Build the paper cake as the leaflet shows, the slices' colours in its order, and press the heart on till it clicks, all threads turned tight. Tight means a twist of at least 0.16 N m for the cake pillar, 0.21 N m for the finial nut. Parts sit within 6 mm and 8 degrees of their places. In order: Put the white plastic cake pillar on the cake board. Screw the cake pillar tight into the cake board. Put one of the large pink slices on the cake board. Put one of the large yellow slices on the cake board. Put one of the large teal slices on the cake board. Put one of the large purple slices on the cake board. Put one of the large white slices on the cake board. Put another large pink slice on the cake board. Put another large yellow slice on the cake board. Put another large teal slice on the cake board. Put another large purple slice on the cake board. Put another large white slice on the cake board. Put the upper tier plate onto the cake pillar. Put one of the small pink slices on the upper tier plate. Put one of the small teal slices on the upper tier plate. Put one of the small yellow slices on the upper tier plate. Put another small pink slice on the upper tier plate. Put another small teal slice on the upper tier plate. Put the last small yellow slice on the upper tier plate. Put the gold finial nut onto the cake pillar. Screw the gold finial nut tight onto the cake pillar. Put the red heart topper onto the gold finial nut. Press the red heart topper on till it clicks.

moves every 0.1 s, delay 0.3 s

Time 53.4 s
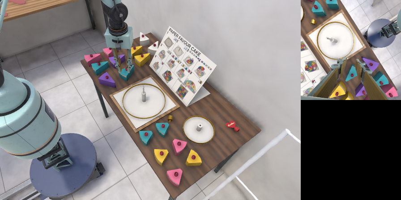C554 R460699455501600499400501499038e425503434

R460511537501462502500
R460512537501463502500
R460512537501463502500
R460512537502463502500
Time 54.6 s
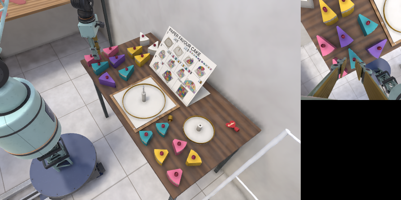C554 R411713502501600499509498400038e396513479

R482506516502484502500
R489504510501490501500
R495501505
R498500502501499501500
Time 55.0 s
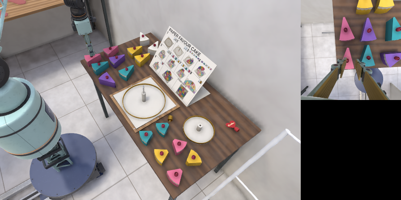C554 R400716512501600499544499410038e387517487

hold
hold
R500506500
R501512500
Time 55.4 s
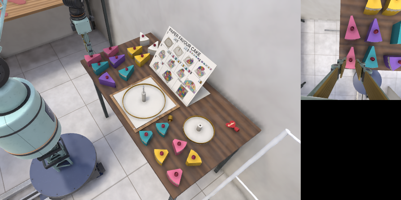C554 R398716513501600500548499412038e387517487

R501518501
R500519500
R499515500501501500500
R500508500
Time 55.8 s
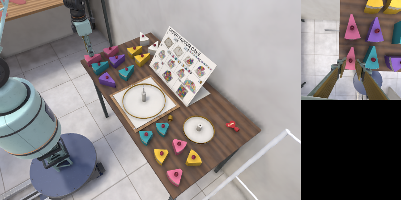C554 R399721513500600500548500412038e388521490

R500503500
hold
hold
R500499500500500500477
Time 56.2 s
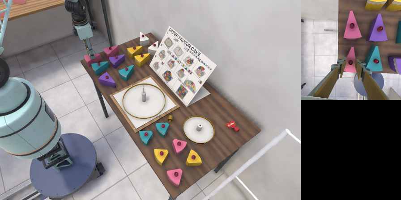C554 R399725513500600500547500412038e390524493

hold
hold
hold
hold
R500500500500500500494
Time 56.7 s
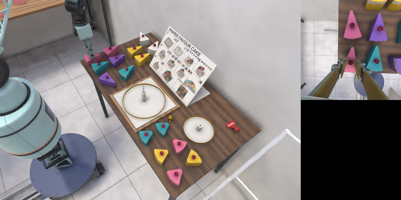C554 R399725514500600500547500412023e390524493

hold
hold
R500492500
R501482499
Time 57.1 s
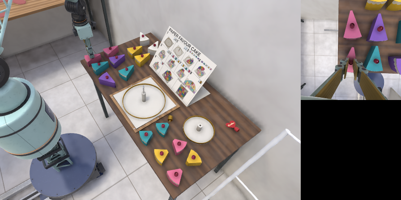C554 R399725514500600500547500412018e390524493

R503469495
R507463490499499501500
R515464480499499501500
R523471471
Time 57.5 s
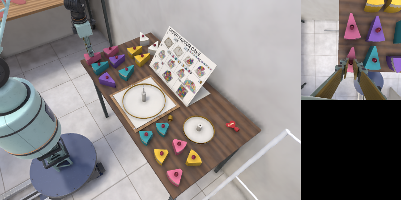C554 R399718513500600501547501412018e388518488

R530481461499499500500
R534487454
R536491450499499499500
R537492450
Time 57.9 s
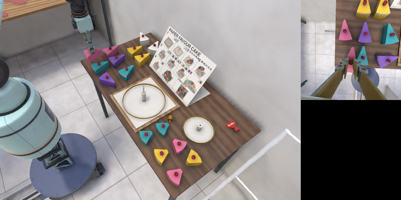C554 R408705501499600501548501413018e392507472

R537493450498499499500
R537493450497498499500
R537495449
R537497449498497499500
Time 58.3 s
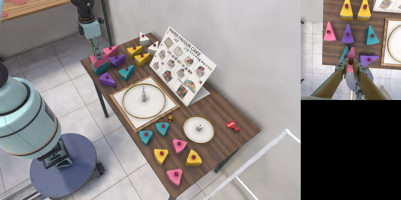C554 R423702480499600502549502413018e405502456

R536499450
R536500450498497499500
R537503450
R537505449498497499500
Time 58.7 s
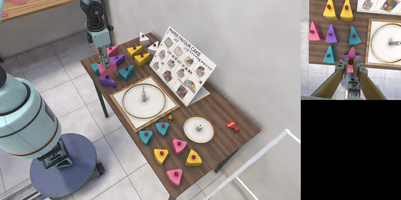C554 R439700459499600502550502414018e417501440

R537506449498497499500
R537506449497497498500
R536506450497497498500
R533506453498497499500
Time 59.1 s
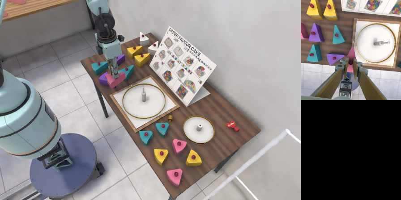C554 R454701438499600502552503415018e429502424

R528505460498497499500
R524504468
R516503478
R509502486
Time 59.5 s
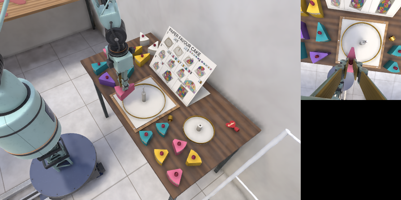C554 R468703419499600502555503416018e439505409

R504501494
R502501498
hold
hold
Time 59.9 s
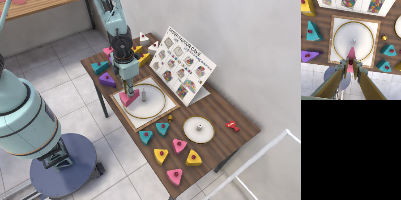C554 R472704413500600501555501416018e441506405

R501503501500499500500
R501508502
R503516502
R504522503
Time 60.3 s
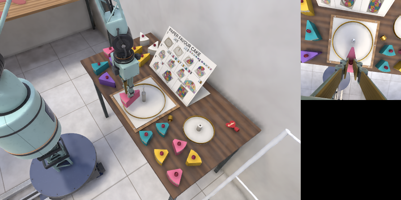C554 R473705413500600500555500417018e442506405

R505524503
R505522504
R505518503
R503515502
